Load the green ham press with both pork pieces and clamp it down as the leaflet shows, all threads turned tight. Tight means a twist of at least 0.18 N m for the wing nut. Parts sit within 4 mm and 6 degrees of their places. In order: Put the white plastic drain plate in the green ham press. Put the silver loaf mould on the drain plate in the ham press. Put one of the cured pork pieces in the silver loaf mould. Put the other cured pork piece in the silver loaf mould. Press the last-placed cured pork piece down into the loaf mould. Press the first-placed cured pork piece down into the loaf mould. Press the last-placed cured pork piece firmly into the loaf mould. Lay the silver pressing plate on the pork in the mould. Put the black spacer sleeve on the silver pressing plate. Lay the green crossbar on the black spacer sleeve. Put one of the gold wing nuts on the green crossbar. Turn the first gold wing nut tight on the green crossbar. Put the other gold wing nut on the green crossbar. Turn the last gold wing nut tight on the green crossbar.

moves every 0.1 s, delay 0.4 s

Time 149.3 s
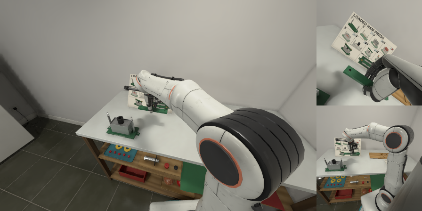C536 R485617397501600501527498596025t522543676i533589678m509590677r486560580l469560572e527539271

R444491484499499501500
R453495486
R464500489
R479503494
R490504497
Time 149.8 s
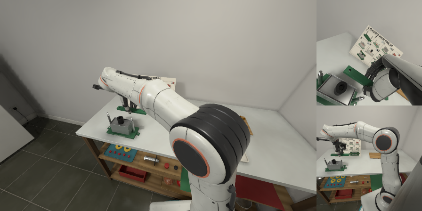C536 R451611388501600501527499596025t522543676i533589678m509590677r486560580l469560572e516541277

hold
R501499499500499501500
hold
R501498499
hold
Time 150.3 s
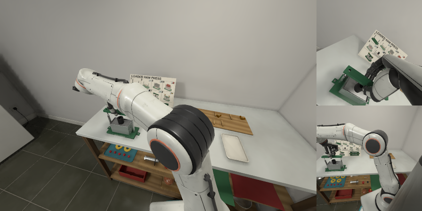C536 R435611383501600500526499597025t522543676i533589678m509590677r486560580l469560572e507545281

hold
R502499499
R503499499
hold
hold
hold
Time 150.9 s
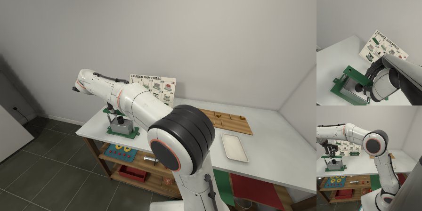C536 R434612383500600500525500597025t522543676i533589678m509590677r486560580l469560572e508545281

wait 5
R501499500
R501501500
R501503500
R501504500
R501504500
R501504500
R501503499
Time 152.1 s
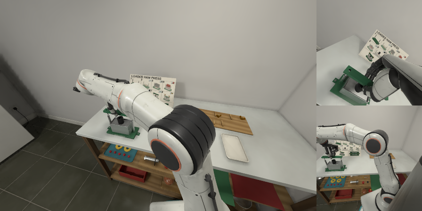C536 R434612383500600500525500597025t522543676i533589678m509590677r486560580l469560572e508545281

R501503499
R501504499
R501505499
R501504499
R501503499
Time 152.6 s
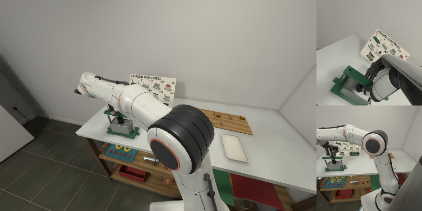C536 R434616384500600500525500597025t522543676i533589678m509590677r486560580l469560572e507545281

R501503499
R501504499
R501504499
R501504499
R501504499
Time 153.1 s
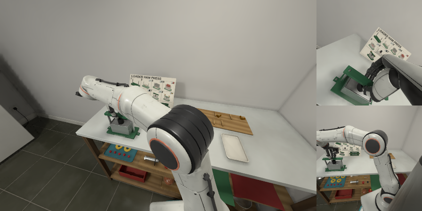C536 R434619384500600500525500597025t522543676i533589678m509590677r486560580l469560572e507545281

R501504499
R501498499
hold
hold
hold
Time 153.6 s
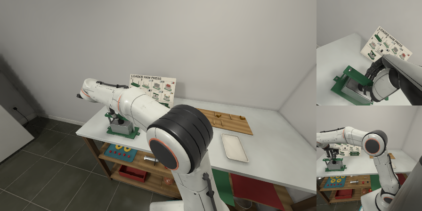C536 R434621384500600500525500597024t522543676i533589678m509589677r486560580l469560572e507545281

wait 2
Rt501510498i499495499m500495499
Rt500501500i500499500m500499500
Rt500499500i500501500m500501500
Rt500499500i500502500m500502500
Rt500499500i500502500m500503500
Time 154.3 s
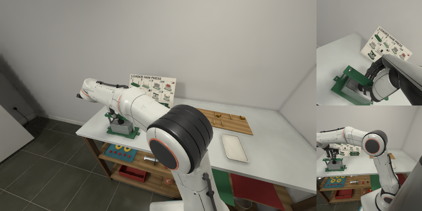C536 R434621384500600500525500597024t522543676i533589678m509590677r486560580l469560572e507545281

Rt500498500i500503500m500503500
Rt500497500i500503500m500503500
hold
Ri500502500m500502500r500500504l501497504
Rr500498505l500498504
